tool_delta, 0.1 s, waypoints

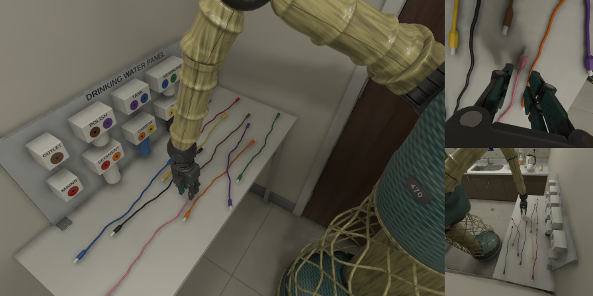R -89 802 554, 3 100 6, 85 0 -53, 30. Base. Camera 867, 3 72 69, 100 -4 0

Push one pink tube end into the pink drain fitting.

R500500506500500500501 B500500500
